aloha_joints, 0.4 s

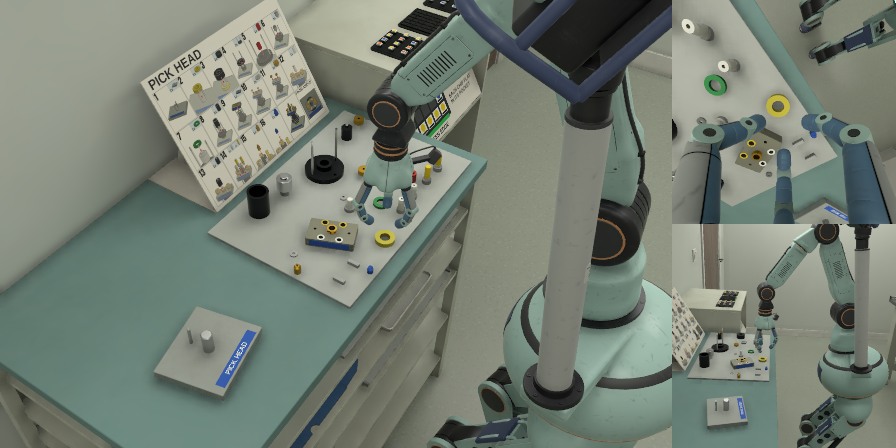R joints -17 7 129 -3 36 -105, 324 104 92, -1 1 -100, -56 83 1, 47, tips 0 -32 146, 27 16 146, -27 16 146. Torso joints 258. Base. Camera -285 889 1041, 49 -52 -70, -72 -69 1
[-0.291, 0.129, 2.245, -0.053, 0.626, -1.839, 0.33, 0.000, -0.032, 0.146, 0.027, 0.016, 0.146, -0.027, 0.016, 0.146, 0.258, 0.000, 0.000, 0.000]

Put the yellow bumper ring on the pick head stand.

[-0.273, 0.172, 2.257, -0.074, 0.574, -1.844, 0.33, 0.000, -0.033, 0.146, 0.028, 0.016, 0.147, -0.028, 0.016, 0.147, 0.258, 0.000, 0.000, 0.000]
